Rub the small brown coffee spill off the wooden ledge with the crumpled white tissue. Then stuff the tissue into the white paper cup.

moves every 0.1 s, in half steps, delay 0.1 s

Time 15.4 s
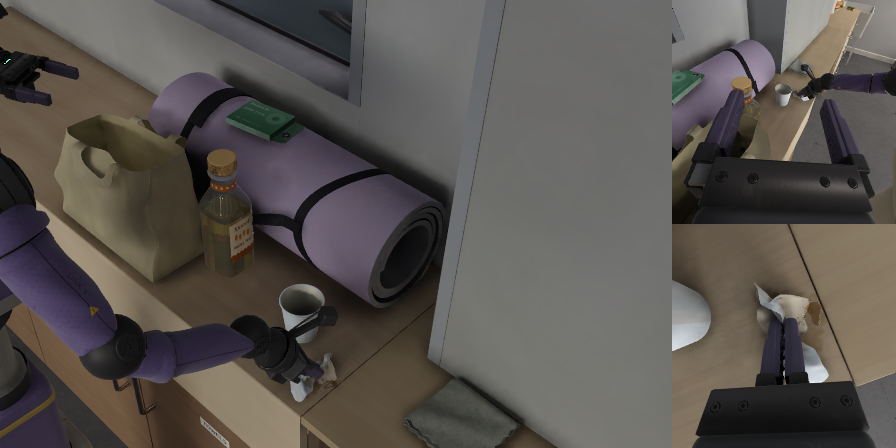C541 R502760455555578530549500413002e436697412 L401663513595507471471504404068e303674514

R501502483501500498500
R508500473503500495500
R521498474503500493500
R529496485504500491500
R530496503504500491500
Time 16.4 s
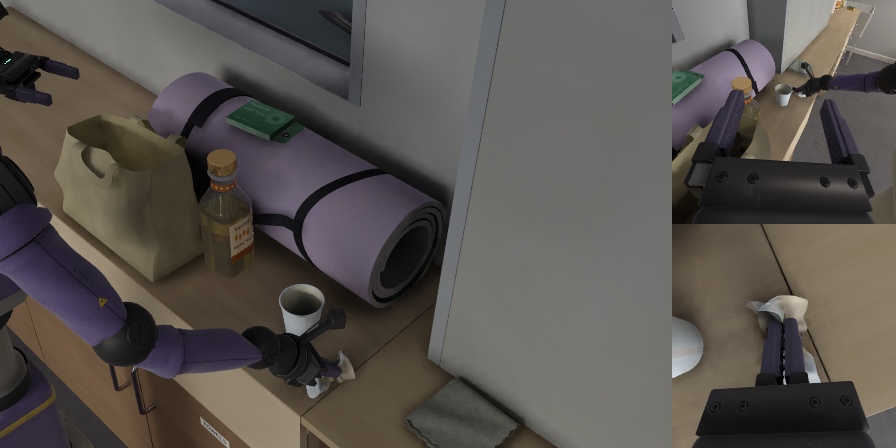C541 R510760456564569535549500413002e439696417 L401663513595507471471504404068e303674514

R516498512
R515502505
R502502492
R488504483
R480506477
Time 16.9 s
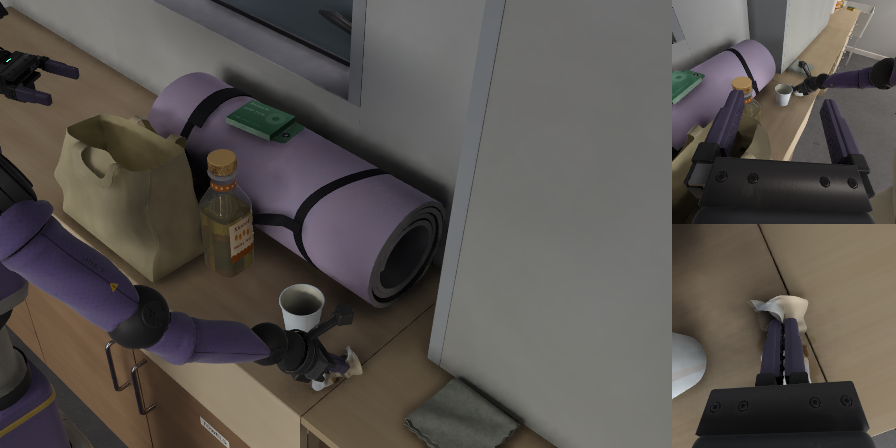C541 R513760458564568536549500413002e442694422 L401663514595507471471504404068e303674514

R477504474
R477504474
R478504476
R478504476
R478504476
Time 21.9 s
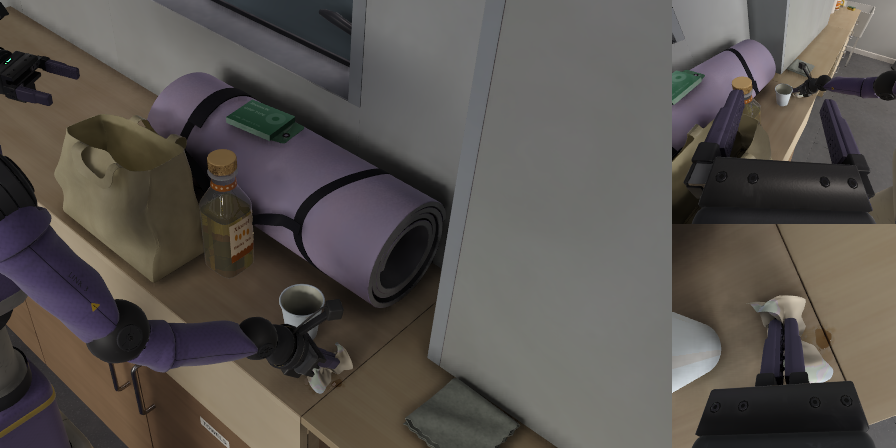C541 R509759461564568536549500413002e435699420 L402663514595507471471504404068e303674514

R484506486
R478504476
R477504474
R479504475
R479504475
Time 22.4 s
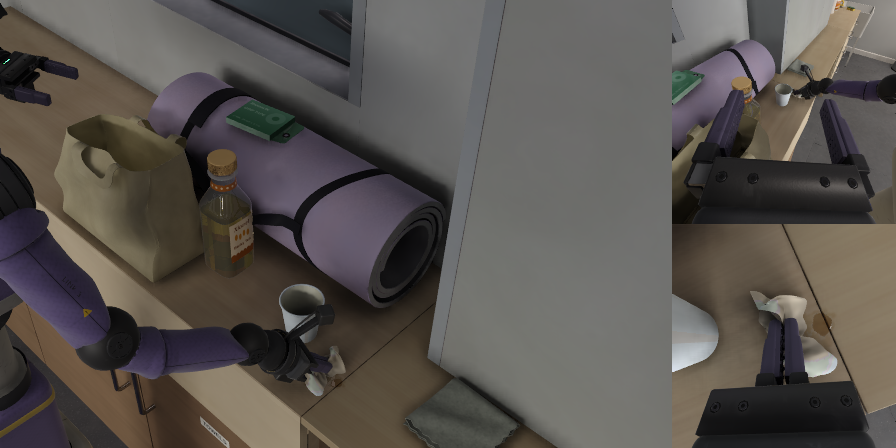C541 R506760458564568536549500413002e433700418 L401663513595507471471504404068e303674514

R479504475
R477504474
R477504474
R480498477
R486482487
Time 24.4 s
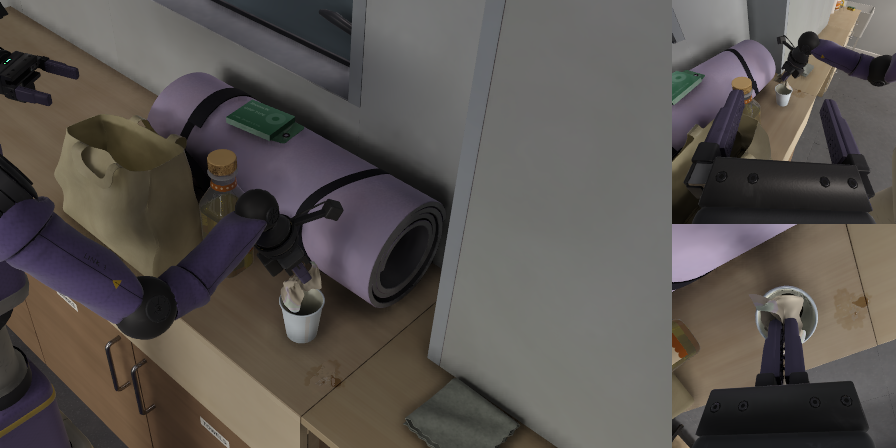C541 R496729479537591521550500413002e444692424 L401663513595507471471504404068e303674514

hold
hold
hold
R496500498
hold
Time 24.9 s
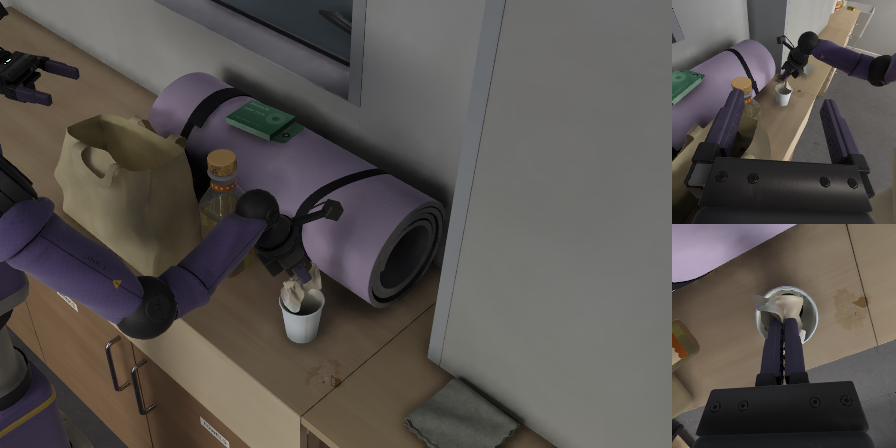C541 R496729479537591521550500413002e444692425 L401663513595507471471504404068e303674514

hold
hold
R510496483503502495500e506496483
R522498466506504487500e507492461
R535502450511506481500
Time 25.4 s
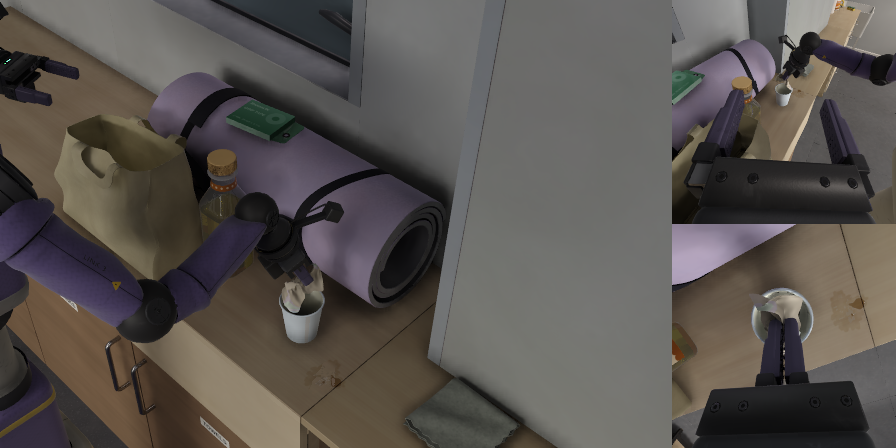C541 R498729477540589522549499413002e445692423 L401663514595507471471504404068e303674514

R544504439515508474500
R544514439515508472500
R542528444512508475500
R537550449507506486500
R530572455
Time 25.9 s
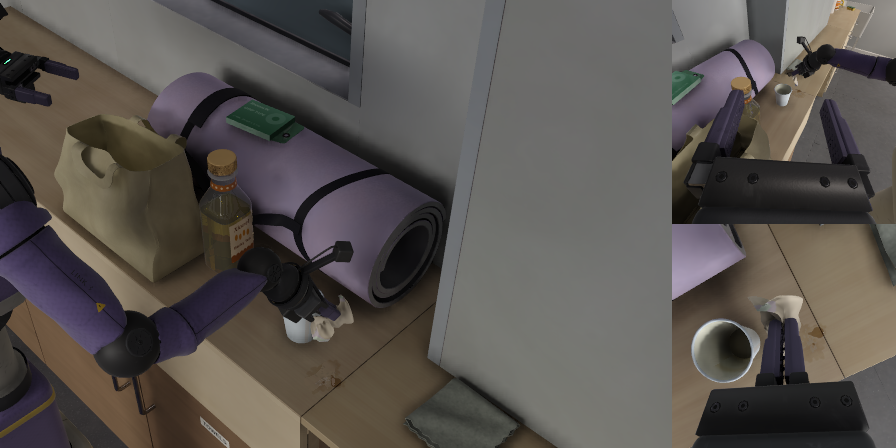C541 R510735462560575528543500410002e442692409 L401663513595507471471504404068e303674514

R522584462
R516586470
R509570480
R504550486
R501534494
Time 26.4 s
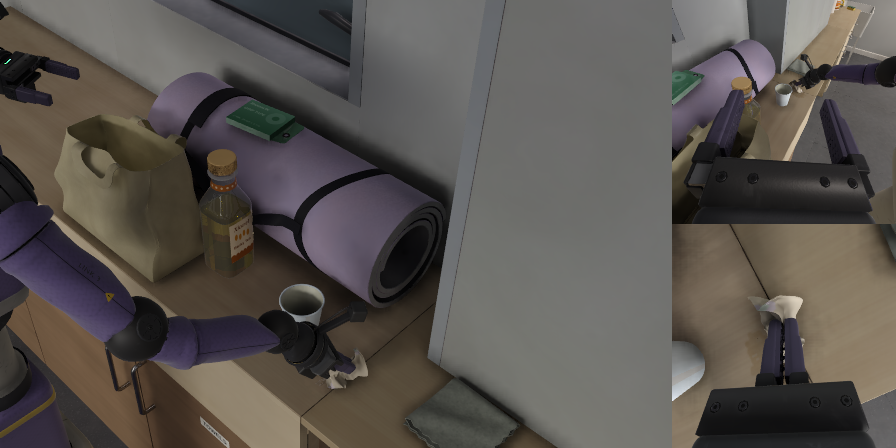C541 R515756453560574529543500410002e443693416 L402663513595507471471504404068e303674514

R497522496
R488512492
R480506486
R475506482
R474506481
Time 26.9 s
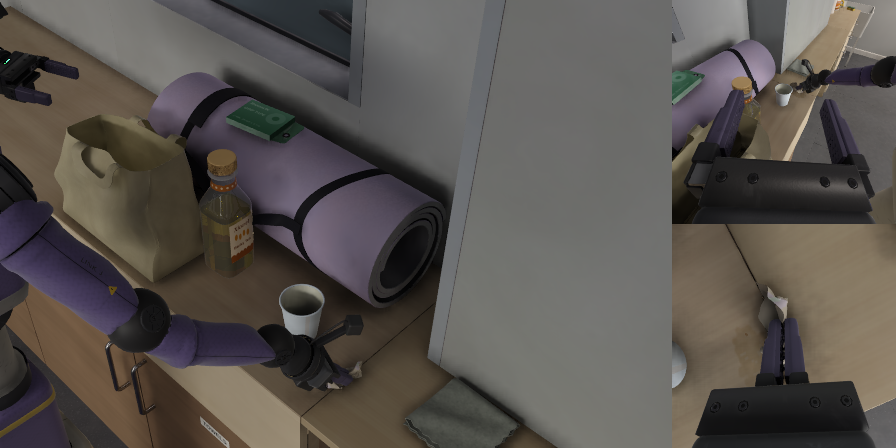C541 R514760452561574529543500410002e443693420 L401663514595507471471504404068e303674514

R474506481
R474506481
R474504481
R478502485
R498496504
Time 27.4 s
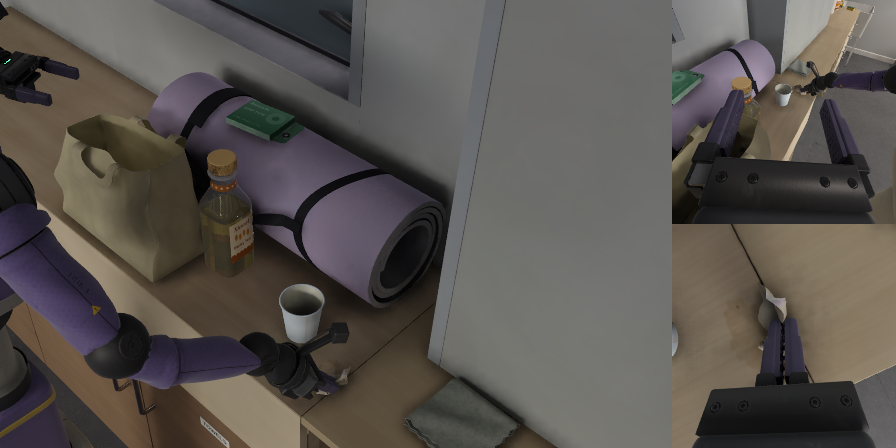C541 R509760448561574529543500409002e438696411 L401663513595507471471504404068e303674514

R519492525
R531498537
R529504533
R507504512
R485506491
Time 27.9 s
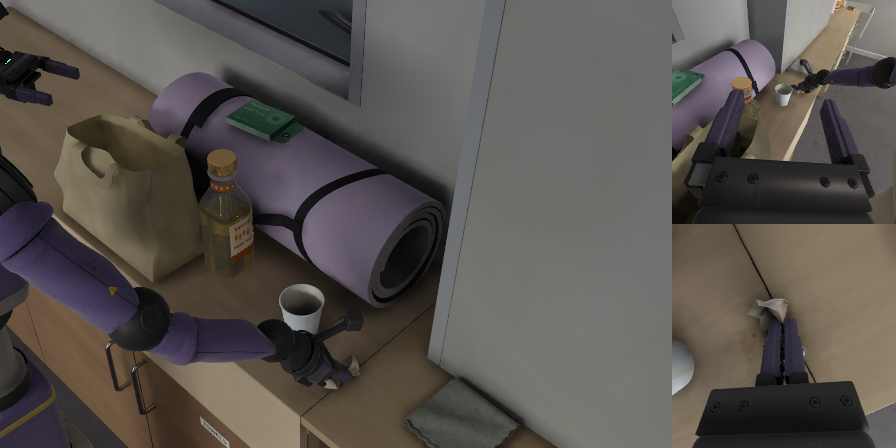C541 R514760454560574528543500409002e443693421 L402663514595507471471504404068e303674514

R474506481500500500500
R471506477
R472506476
R473506476
R473504476
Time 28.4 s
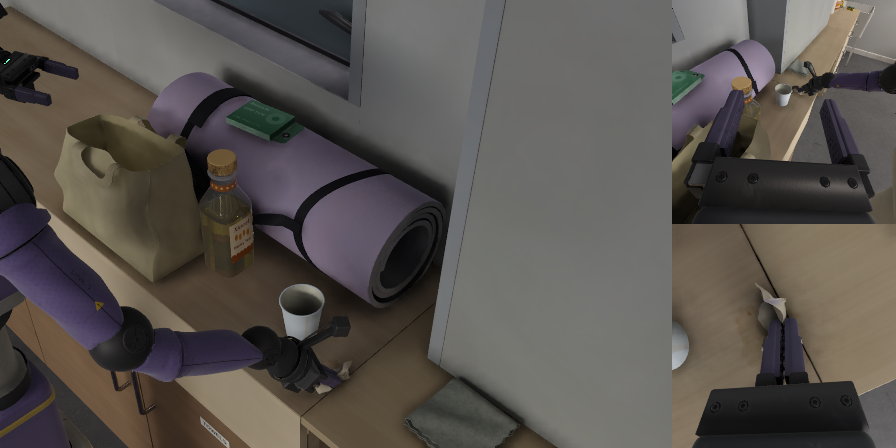C541 R509760451561573529543500410002e438696414 L401663513595507471471504404068e303674514

R475504477
R483502485
R491502491
hold
hold
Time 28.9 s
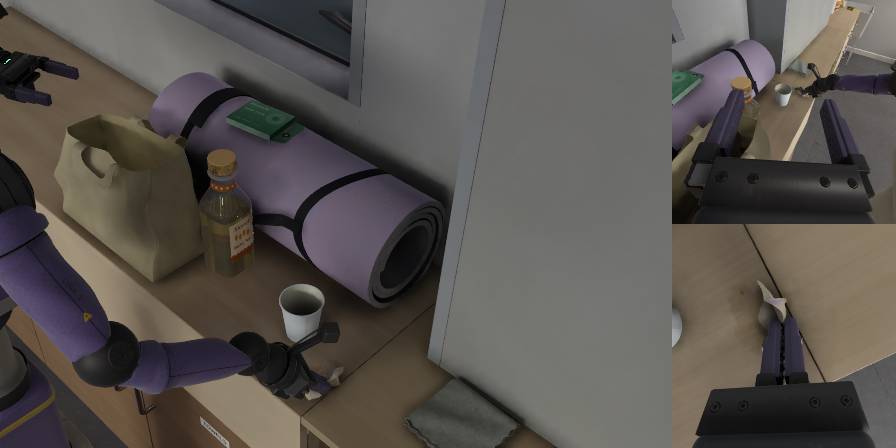C541 R506760448561574529543500410002e435697409 L401663513595507471471504404068e303674514

R505496504
R514490513
R526490525
R531496532
R527504528
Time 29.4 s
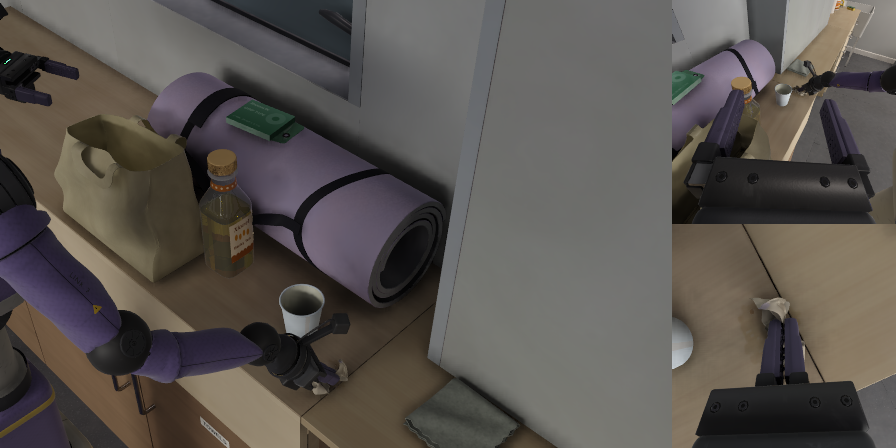C541 R510759452560574528543500410002e438696413 L402663513595507471471504404068e303674514

R517508519
R499506502
R484506488
R475506482
R473506478
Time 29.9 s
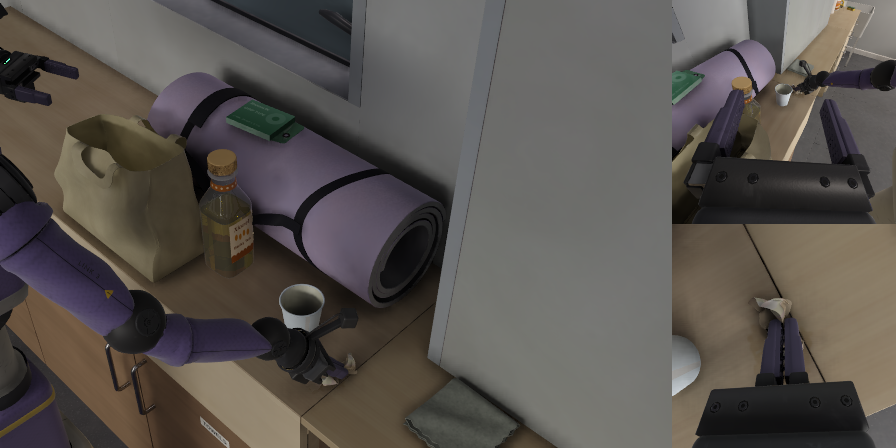C541 R512760455561574529543500410002e441695420 L401663514595507471471504404068e303674514

R473506478
R474506479
R474506479
R473506478
R473504476
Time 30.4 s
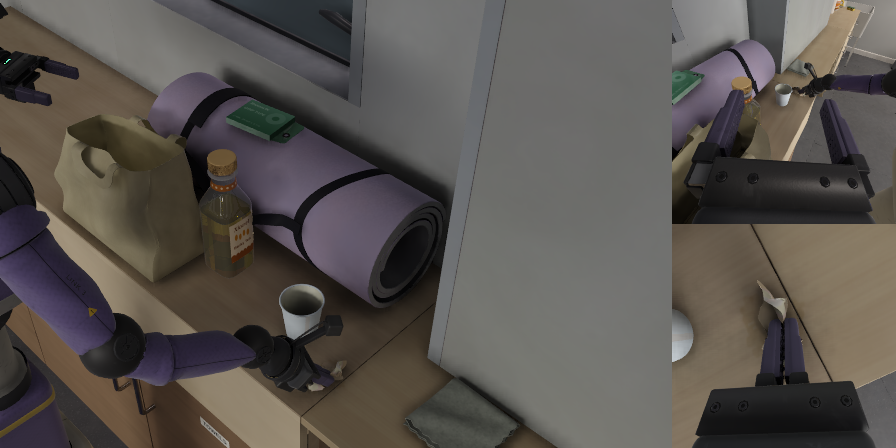C541 R506760451561574529543500410002e436697413 L401663513595507471471504404068e303674514

R477500478
R484484488
R491460500498500504500
R497432507497500505500
R497414512497498505500e515476467
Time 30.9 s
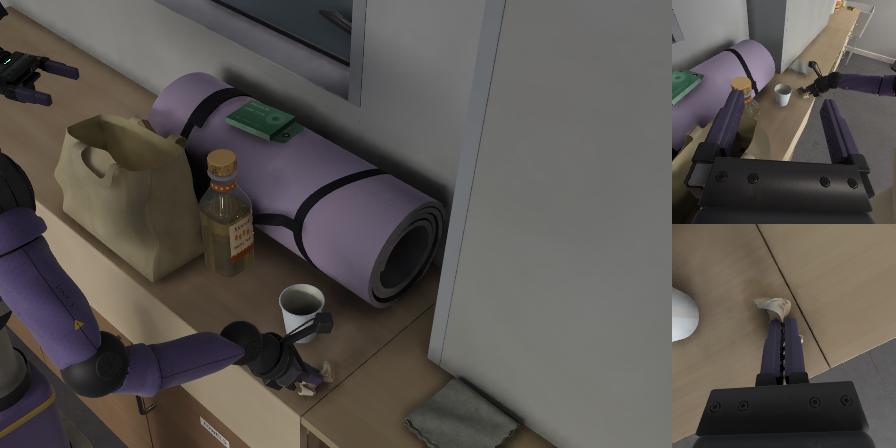C541 R502754449559576528543500410002e432698406 L402663513595507471471504404068e303674514

R493408523497498505500e522476477
R490412535497498507500
R485426555494496513500
R481446573489494519500
R480470585488492521500
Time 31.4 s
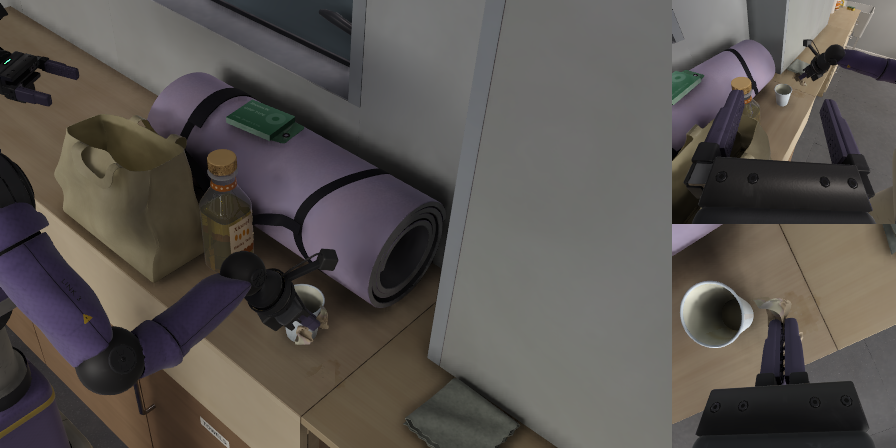C541 R500732460551582526545500411002e438693403 L401663513595507471471504404068e303674514

R481488588491492520500
R482494571492494516500e530484567
R486496549495496511500e526480543
R492498521e513488524
hold
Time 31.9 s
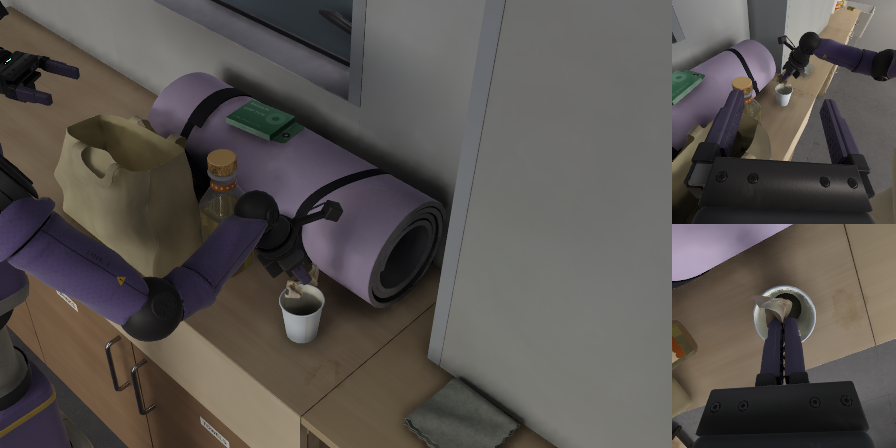C541 R496729479537591521550499414002e447690422 L401663514595507471471504404068e303674514

hold
hold
hold
hold
hold
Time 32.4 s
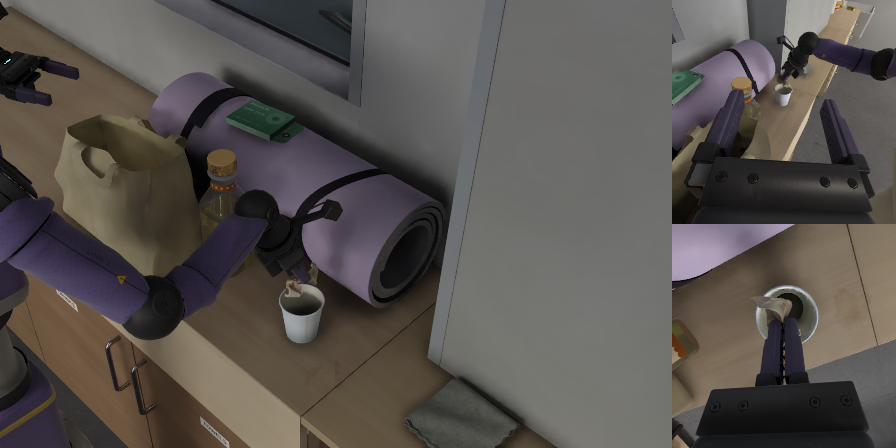C541 R496730479537591521550500414002e447689422 L401663513595507471471504404068e303674514

hold
hold
hold
hold
R497516496
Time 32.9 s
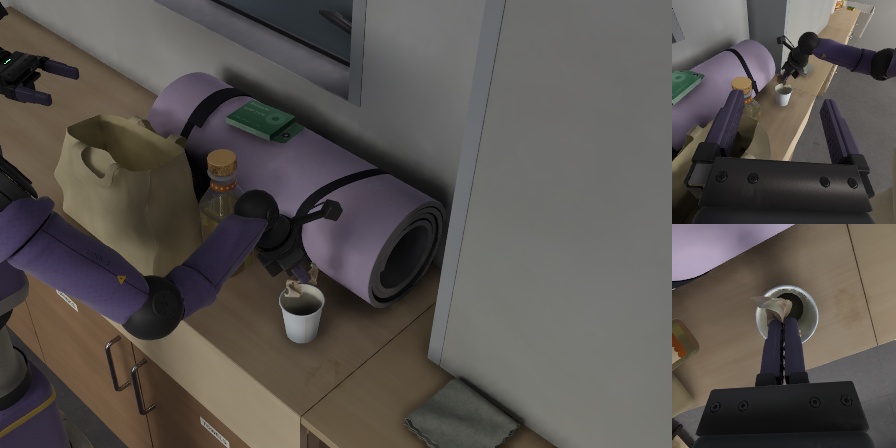C541 R496730479537590521550500414002e447689422 L401663513595507471471504404068e303674514

R495532496
R495540496
R497542496
R498542499
R500538500e503498512
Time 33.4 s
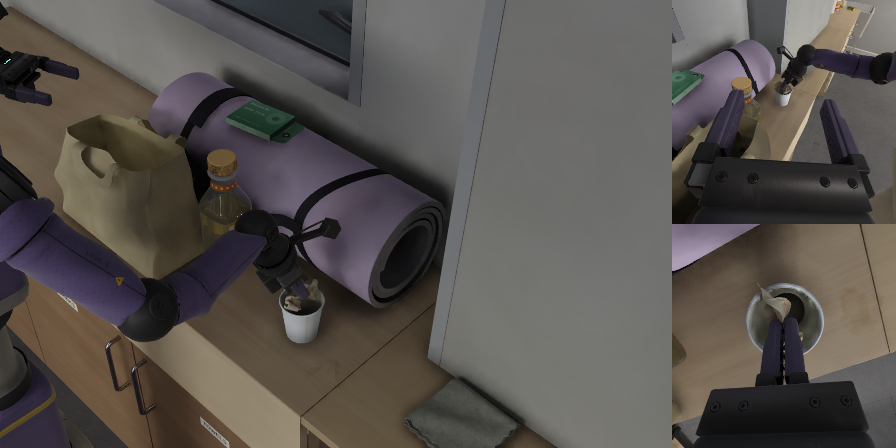C541 R496740479537591521550500414002e445691423 L401663513595507471471504404068e303674514

R502534501
R504530502
R502530501
R502524501
R500512500
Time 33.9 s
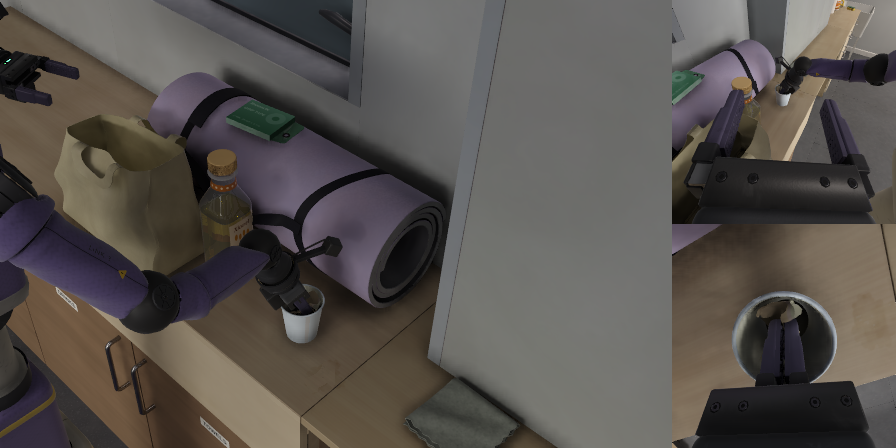C541 R497749480537591521550500414002e445692427 L401663513595507471471504404068e303674514

R499504497
hold
hold
hold
hold
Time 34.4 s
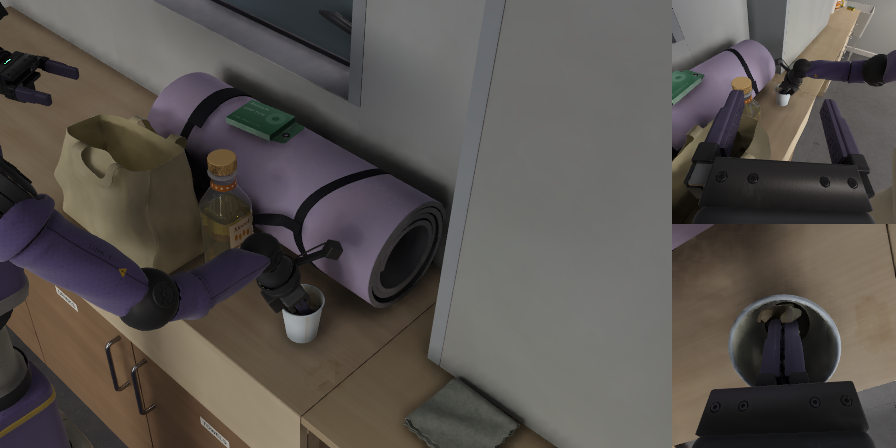C541 R497751480537590521550500414002e445692428 L401663513595507471471504404068e303674514

hold
R498498499500500500518
hold
hold
hold
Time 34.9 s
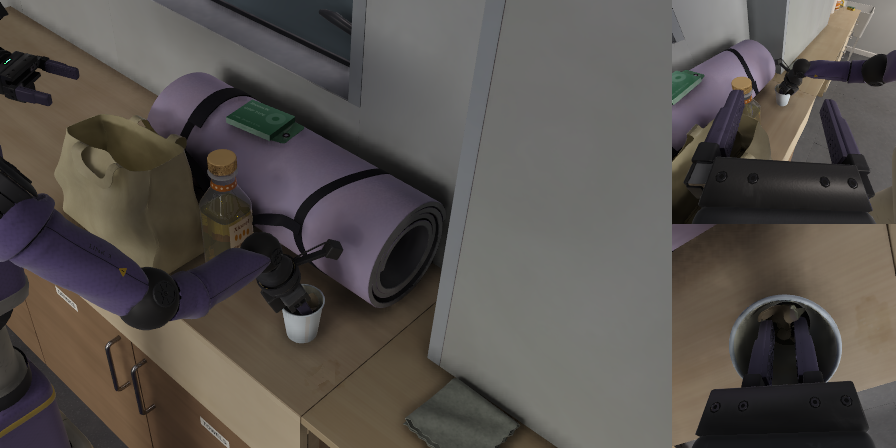C541 R497751480537591521550500414020e445692428 L401663513595507471471504404068e303674514

R497494496
R495480496
R492466494
R490454493
R489446490500500500516
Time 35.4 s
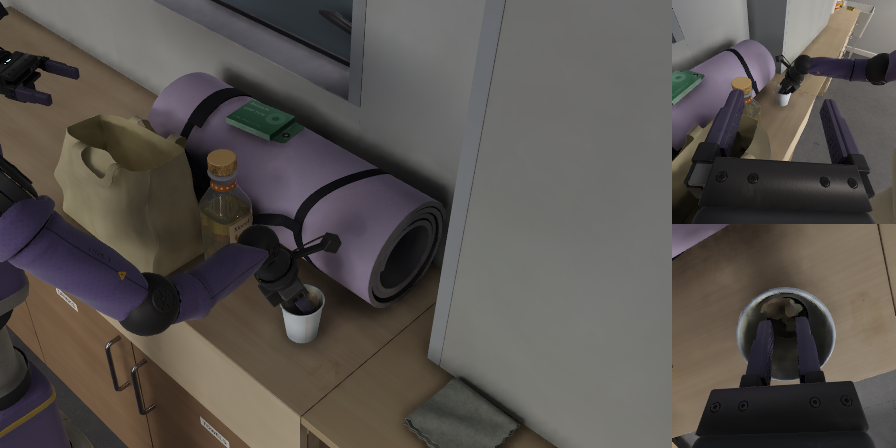C541 R496745479537590521550499414020e445692426 L401663513595507471471504404068e303674514

R484442488
R477436487500500500538
R474430485
R473428483501500503526
R475440484
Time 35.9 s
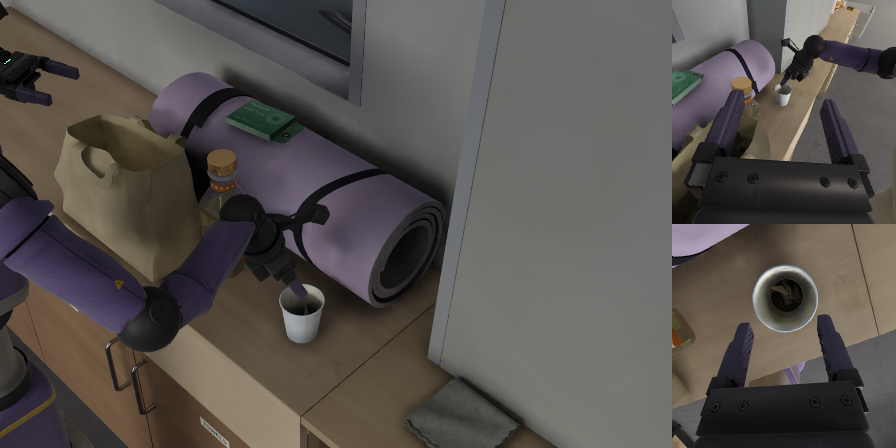C541 R490728476537590521550500414064e447689417 L401663513595507471471504404068e303674514

R481456489
R490478493
hold
R498498499
hold
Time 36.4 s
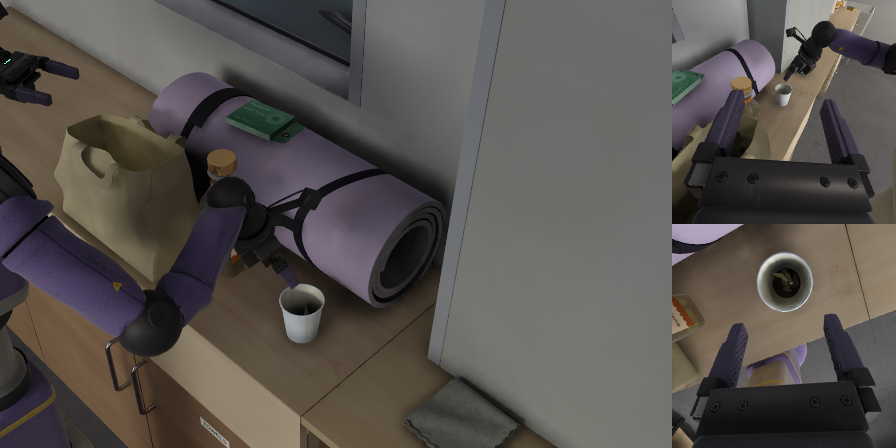C541 R487720474536591521550500414068e449686413 L401663513595507471471504404068e303674514

hold
hold
hold
hold
hold
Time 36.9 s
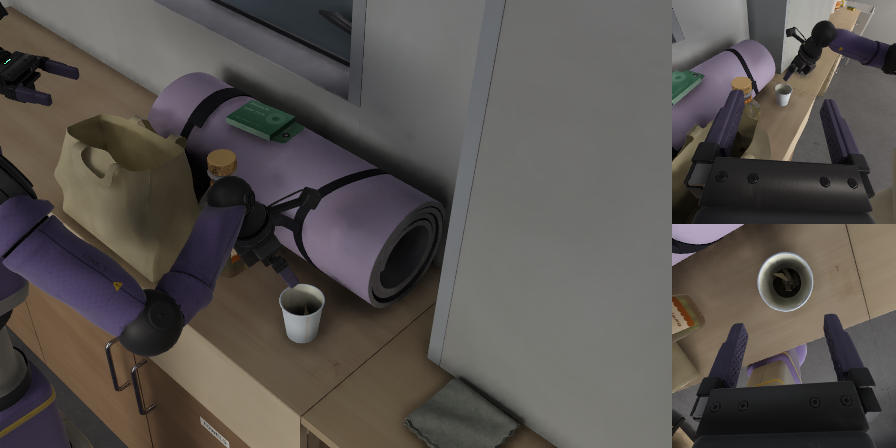C541 R487720474536591521550500414068e449686413 L401663513595507471471504404068e303674514

hold
hold
hold
hold
hold
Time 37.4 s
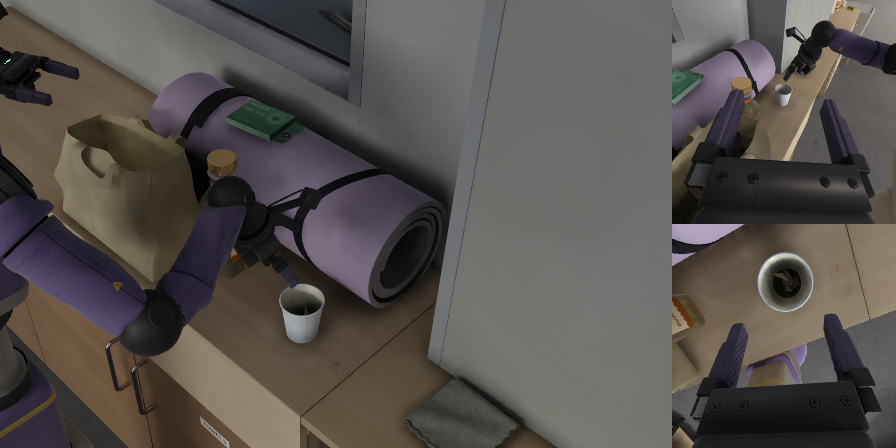C541 R487720474536591521550500414068e449686413 L401663513595507471471504404068e303674514

hold
hold
